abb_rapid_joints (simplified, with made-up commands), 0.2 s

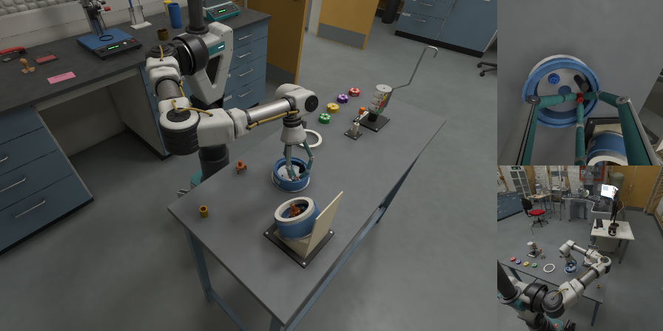R joints 94 35 -91 105 -108 89 -88, 553 -88 40, 29 -11 -95, 88 -35 31, 15, tips 0 -15 199, 12 6 199, -12 7 199. Torso joints 315. Base. Camera 855 -701 767, -46 53 -71, 76 65 0
MoveAbsJ [94.1,35.2,-91.3,105.3,-108.4,89.1,-88.3], v10, fine, tool0;
g_MoveTo 15.3;
Set_thumb [0.0,-15.2,198.9];
Set_index [12.1,6.0,198.8];
Set_middle [-11.6,6.7,199.2];
Set_torso [315.3];
Set_base [0.0,0.0,0.0];

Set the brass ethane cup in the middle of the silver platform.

MoveAbsJ [94.3,35.3,-91.2,105.3,-108.2,89.2,-88.4], v10, fine, tool0;
g_MoveTo 17.5;
Set_thumb [0.0,-15.4,198.9];
Set_index [14.0,8.0,198.8];
Set_middle [-13.1,7.7,199.3];
